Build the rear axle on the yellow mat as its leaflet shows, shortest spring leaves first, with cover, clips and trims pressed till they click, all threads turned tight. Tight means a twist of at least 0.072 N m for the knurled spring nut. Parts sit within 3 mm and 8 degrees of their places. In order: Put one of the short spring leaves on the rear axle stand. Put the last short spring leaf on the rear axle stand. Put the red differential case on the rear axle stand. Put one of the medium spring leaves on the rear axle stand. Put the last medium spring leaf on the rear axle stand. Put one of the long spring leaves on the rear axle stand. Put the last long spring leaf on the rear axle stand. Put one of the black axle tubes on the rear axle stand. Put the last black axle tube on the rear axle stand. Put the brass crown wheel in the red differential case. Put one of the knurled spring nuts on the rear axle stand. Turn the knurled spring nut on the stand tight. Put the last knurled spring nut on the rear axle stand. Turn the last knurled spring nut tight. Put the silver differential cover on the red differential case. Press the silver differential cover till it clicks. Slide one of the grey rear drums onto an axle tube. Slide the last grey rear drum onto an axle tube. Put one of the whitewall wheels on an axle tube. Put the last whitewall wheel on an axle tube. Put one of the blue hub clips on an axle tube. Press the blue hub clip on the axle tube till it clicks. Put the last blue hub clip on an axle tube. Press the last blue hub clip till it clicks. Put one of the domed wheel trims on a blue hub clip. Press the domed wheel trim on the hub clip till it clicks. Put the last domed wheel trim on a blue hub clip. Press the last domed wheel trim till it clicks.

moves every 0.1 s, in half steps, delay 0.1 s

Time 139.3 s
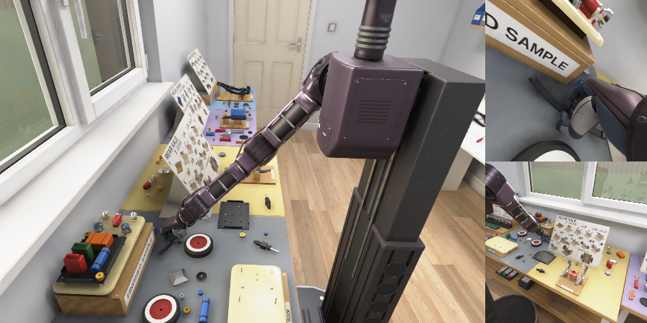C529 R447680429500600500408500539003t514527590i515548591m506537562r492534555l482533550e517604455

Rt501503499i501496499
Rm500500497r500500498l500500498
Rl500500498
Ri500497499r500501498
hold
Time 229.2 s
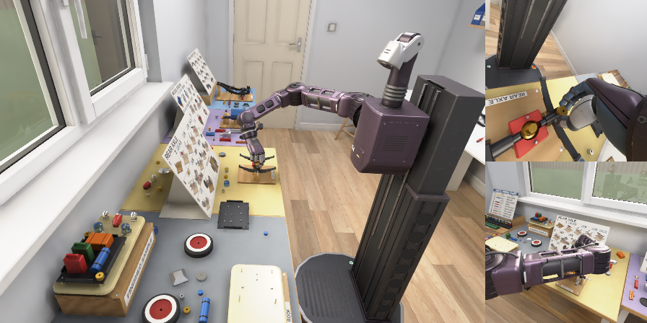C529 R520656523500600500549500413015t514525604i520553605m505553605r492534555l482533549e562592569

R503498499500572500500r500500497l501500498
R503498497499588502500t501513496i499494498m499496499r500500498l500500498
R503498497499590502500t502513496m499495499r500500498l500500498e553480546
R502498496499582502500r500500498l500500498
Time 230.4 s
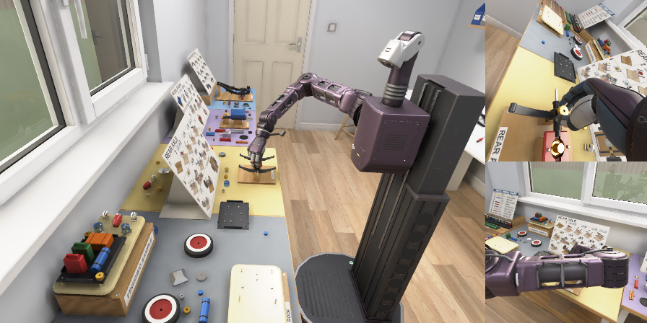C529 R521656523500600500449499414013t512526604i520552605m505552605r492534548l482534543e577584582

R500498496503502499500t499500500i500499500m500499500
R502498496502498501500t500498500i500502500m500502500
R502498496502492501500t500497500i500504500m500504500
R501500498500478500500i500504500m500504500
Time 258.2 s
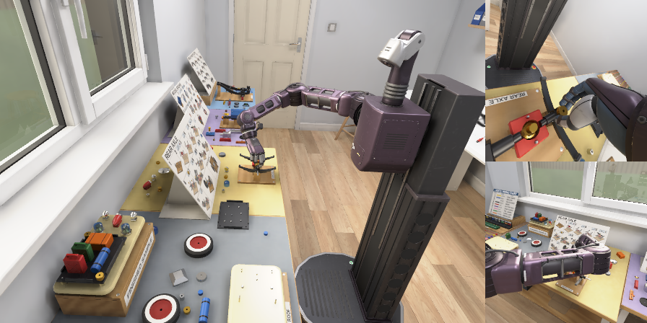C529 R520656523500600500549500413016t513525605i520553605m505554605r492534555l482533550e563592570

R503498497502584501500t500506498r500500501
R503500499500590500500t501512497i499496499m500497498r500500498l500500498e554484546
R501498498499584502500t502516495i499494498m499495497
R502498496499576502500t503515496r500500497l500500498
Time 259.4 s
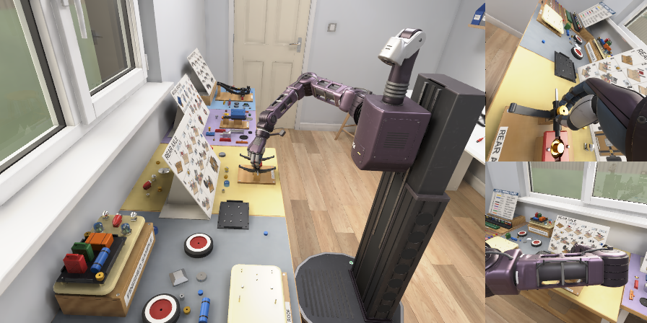C529 R521656523500600500449500414014t512526605i520552605m505552605r492533550l482533545e577584581

Rt499500500i499500500m501500500r500500501l501500501
Rt500498500i500502500m500502500
R501498498500496500500t500497500i500505500m500504500
R501500498500484500500t500497500m500504500
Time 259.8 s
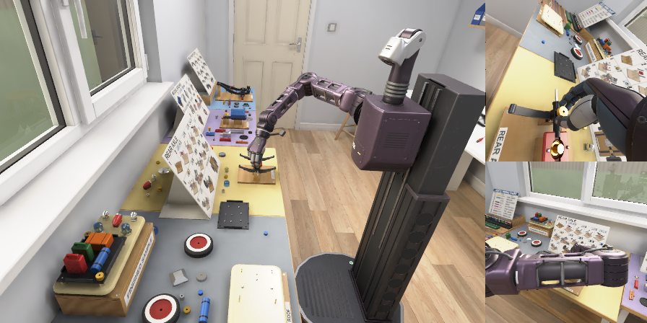C529 R521656522500600500449500414019t512523605i520554605m505554605r492533550l483533545e577584581

R501500498500470500500i500503500m500502500
R500500500500454500500m500501500r500500502l500500501
R500500500500442500500t501500499r500500503
R501500498500430500500l500500501
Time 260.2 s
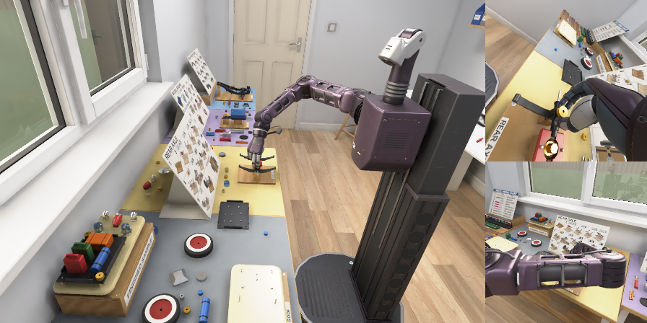C529 R521656523500600500478500402023t512521605i520557605m505557605r492533552l483533546e574588580

R501500498500418500500t501503499i500499500m500499500r499500503l500500504e457514467
R501498498500412500500t500505500i500495500m500496500
R501498498500410500500
R501498498500432500500m500496500l500500501
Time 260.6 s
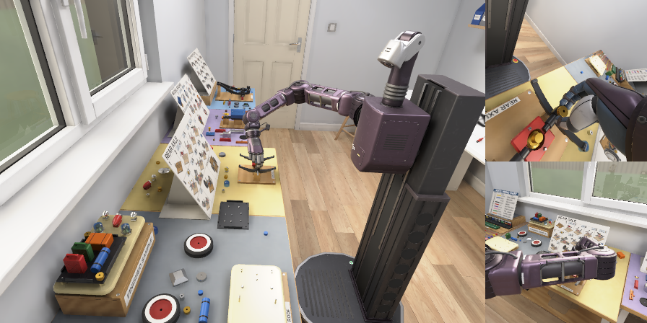C529 R521656523500600499539499408017t513524605i520553605m505554605r491533555l482533550e564592571

R501500498502472501500t500503499i500500499m500500499
R501500498504518502500t501508498i499498499m500498499r500501498l500500498e506490507
R503498499502560501500t501512496i499496498m500496498r500500497l501500498
R503498499500584500500
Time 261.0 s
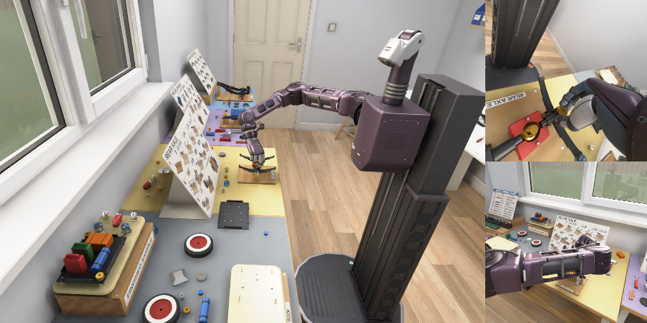C529 R520656523500600500533500406014t513525604i519553605m505552604r491534553l482533549e565591572

R503498497500592500500t501512497i499494499m500495499r500500498l501500498
R502498496500586500500r500500498
R502498496500576500500r500500498l500500498e534472527
R502498496499562502500t502512496r500500498l500500498
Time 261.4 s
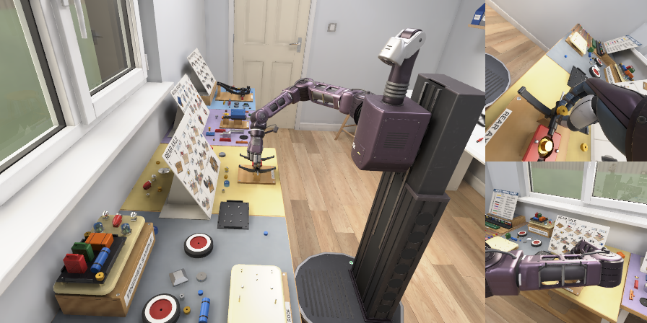C529 R520656523501600501473501404013t512526604i519552605m505551605r491533551l482533546e575587580

R502498496499550502500r500500498
R503498497500532500500
R502498496500516500500r500501498l500501498
hold
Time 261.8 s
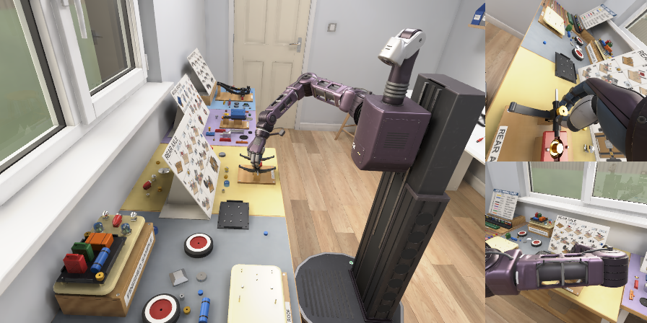C529 R520656523500600500449500414014t511525604i519552605m505551605r492533549l482533545e577584581

hold
Rt503512497
Rt502506499i500498499m500498499
Rt500499500i500501500m500501500
Rt500498500i500503500m500503500
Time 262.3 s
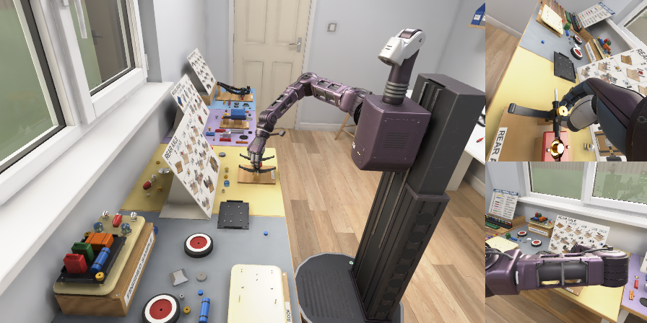C529 R520656523500600500449500414015t512524605i519552605m505552605r492534548l482534543e577584581

R503500499500492500500t500497500i500504500m500504500
R503500499500478500500
R502500501502464501500
R501498498502448501500i500501500m500502500r500499502l500500501
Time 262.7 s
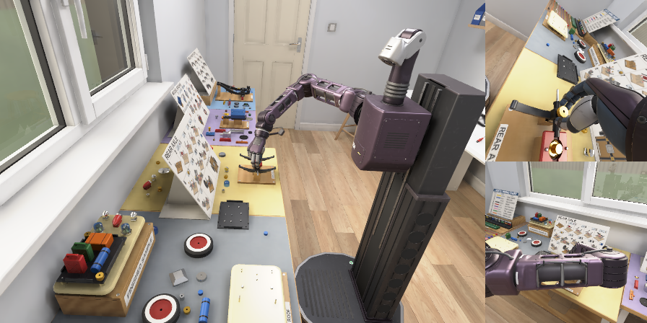C529 R521656523500600500462500408021t511522604i519556605m505555605r492534548l482534543e576586581

R501498498500436500500t501500500i500501500r500499505l500499504
R501500498500424500500e460518471
R501500498500416500500t501505500i500496500m500496500r500501505l501499505
R499500497500410500500i500496500
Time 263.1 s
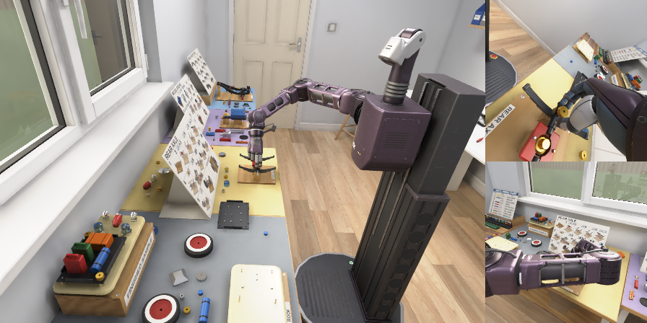C529 R521656523500600500514500401021t512522604i519556605m505556605r492533553l482533548e569590575

R501500498500416500500e445506449
R501498498500448500500t500503499i500501500m500501500r500500501
R501498498502490501500t501508497i500499499m500499499r500500499l500501499
R503500499502536501500t501513496i500496499m500496498r500500497l500500498
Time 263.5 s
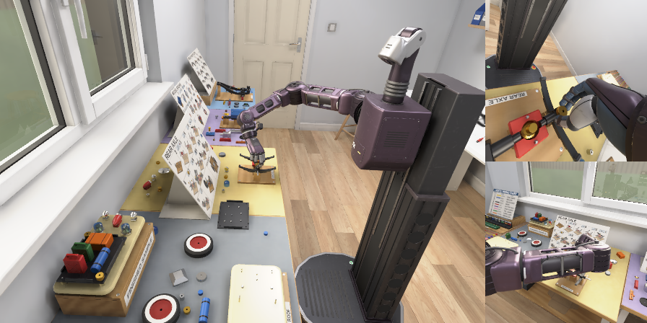C529 R520656523500600499549500413016t513525604i520554605m505554605r492534555l482533549e562591569

R503498499502572501500
R503498497502588501500t501512497i499495499l501500498
R503498497500590500500m499495499r500500498l501501498e550484542
R502498496500582500500t502512497r500500498
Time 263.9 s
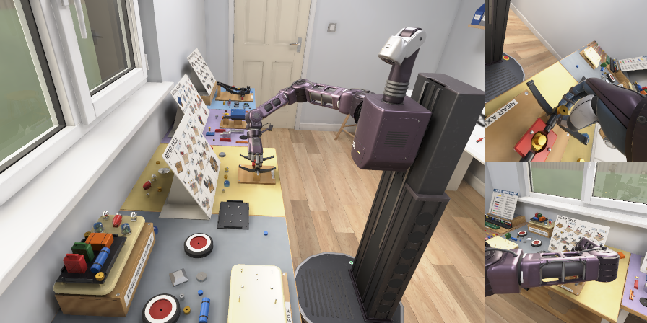C529 R521656523500600501494501400014t512526604i520552605m505553604r492534552l483533547e572589578

R502498496499570502500r500500498l500500498
R502498496499558502500t503513496r500500498l500500498
R502498496497546501500e514476508
R502498496498526499500r500500498l500501498
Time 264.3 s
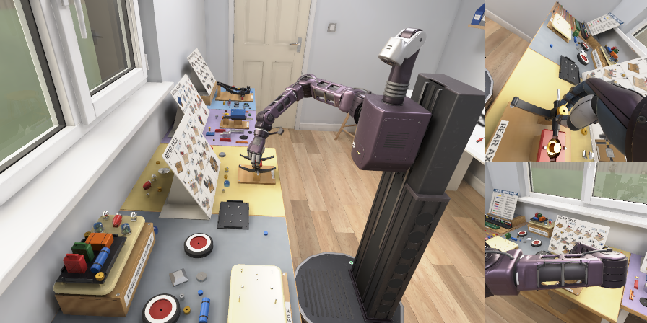C529 R521656523500600500452500412013t513526604i519552605m505552605r492534550l482533545e577584581

R502498496500508500500
hold
Rr500501499l500501499
Rt501510497i500496499m500497498
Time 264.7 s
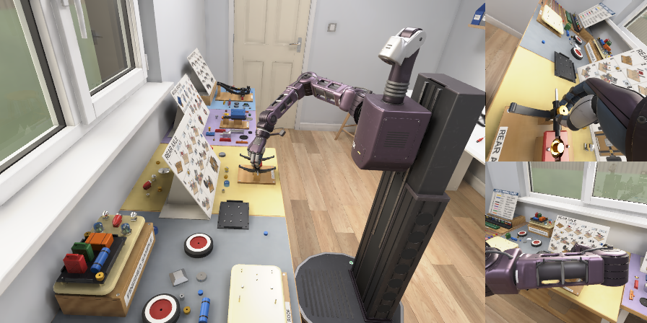C529 R521656523500600500449500414014t512526604i520553605m505552604r492535548l482535543e577583581

R502498496500500500500t500503499i500499499m500499499
Rt500499500i500501500m500501500r500499501l500499501
Rt500497500i500504500m500503500
R502498496500494500500t501497500m500504500
R501500498502478501500i500502500m500503500
R500500500502462501500
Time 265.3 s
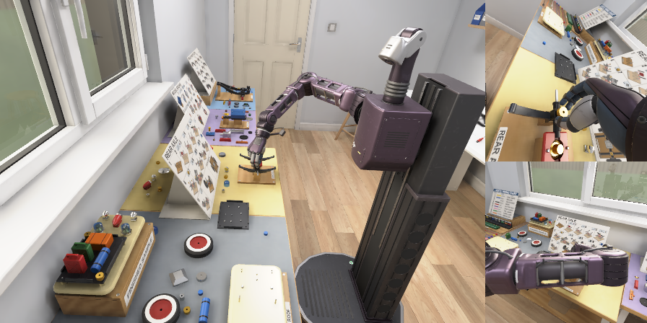C529 R521656522500600500454500411021t513522604i520556605m505556605r492534549l482534544e576584581

R501500498500448500500t500499500r500500502l500500501
R501500498500438500500i500501500r500500503
R501500498500426500500m500501501r500499503l500499504
R501498498500414500500t500505500i500497501m501496501r500500505l501499506e452514463
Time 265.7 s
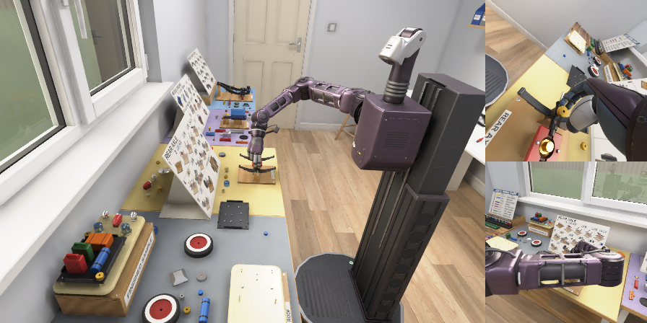C529 R521656523500600500498500400022t513522604i520557605m505557605r492533551l482533545e572589578

R499498497500410500500
R499498497500416500500i500496500
R501498498503448499500t500503499i500500499m500499499
R501500498503490499500t500507498i500498499m499498499r499500499l500500498
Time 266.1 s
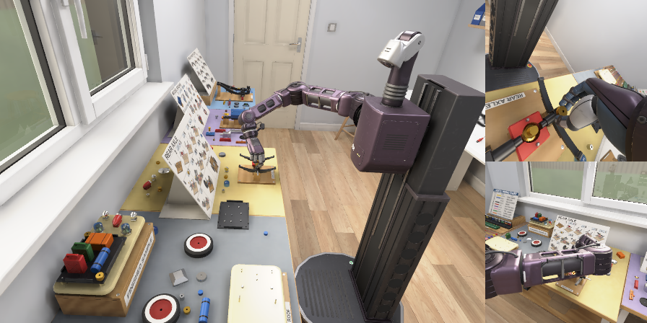C529 R520656523500600499550499413016t513524605i520553605m506553605r492534555l482533550e562592569

R503500499502536501500t500512496i499496498m499496497r500500497e520490519
R503500499502572501500t500511497i500497499m500497498
R503498497502588501500r500500498l501500498
R503498497499590502500t502511497i499496499m500497499r500500498e554486546
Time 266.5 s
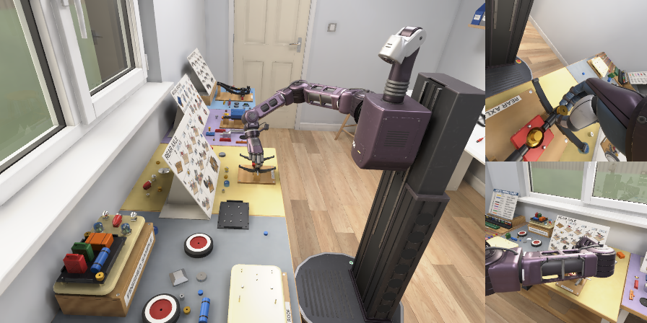C529 R520656523501600501511501401014t512526604i520553604m505552604r492534552l482533548e569590575

R502498496499582502500m500496499r500500498l501500498
R502496496499572502500t502512497i499495499m500495499r500500498l500500498
R502496496499558502500t502512496r500500498l500500498
R502498496497544501500t502513496m500495498r500500498l500500498
